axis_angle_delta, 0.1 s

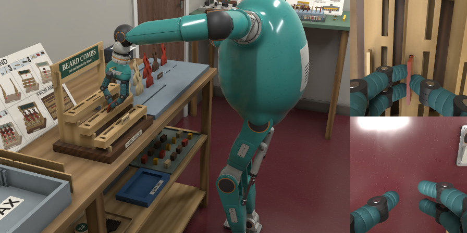R 16 -390 491, 1 -2 -100, 0 100 -2, 21, tips 0 -20 146, 12 18 146, -12 18 146. L 340 623 1000, 20 12 -97, 98 2 20, 0, tips 0 8 144, 12 -7 146, -12 -6 146. Base. Camera -377 1788 1586, 35 -83 -43, -92 -38 -1

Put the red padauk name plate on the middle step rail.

right position: 0.0 0.0 0.0; gripper: 2.1; thumb: 0.0 0.0 0.0; index: 0.0 0.0 0.0; middle: 0.0 0.0 0.0
left position: 0.2 -0.1 -0.4; rotation: -0.16 0.99 -0.05 4.9; thumb: 0.0 -1.9 -1.0; index: 0.0 1.9 -1.0; middle: 0.0 1.6 -0.8
base: 0.0 0.0 0.0
